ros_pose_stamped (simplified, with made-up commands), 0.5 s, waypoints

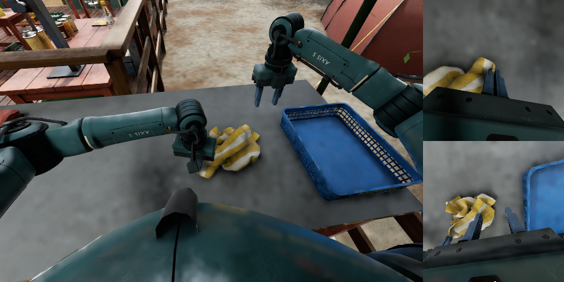R 541 -254 947, -1 -1 -100, 1 -100 1, 50. L 399 -9 834, 2 -2 -100, 32 95 -1, 3. Base. Head -8 50. Camera 105 -11 1300, 64 -9 -77, -14 -99 0
right_pose: {position: {x: 0.5406, y: -0.2540, z: 0.9467}, orientation: {x: 1.000, y: 0.005, z: -0.003, w: 0.004}}
right_gripper: {position: 0.0499}
left_pose: {position: {x: 0.3991, y: -0.0089, z: 0.8337}, orientation: {x: 0.161, y: 0.987, z: -0.006, w: 0.010}}
left_gripper: {position: 0.0028}
base: {forward: 0.0000, left: 0.0000, turn_left: 0.000}
head: {pan: -0.141, tilt: 0.874}

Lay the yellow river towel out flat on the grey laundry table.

right_pose: {position: {x: 0.5407, y: -0.2542, z: 0.9468}, orientation: {x: 1.000, y: 0.005, z: -0.003, w: 0.004}}
left_pose: {position: {x: 0.4165, y: 0.0104, z: 1.0042}, orientation: {x: 0.412, y: 0.904, z: 0.070, w: 0.093}}
left_gripper: {position: 0.0005}
base: {forward: 0.0000, left: -0.0001, turn_left: 0.000}
head: {pan: -0.140, tilt: 0.874}
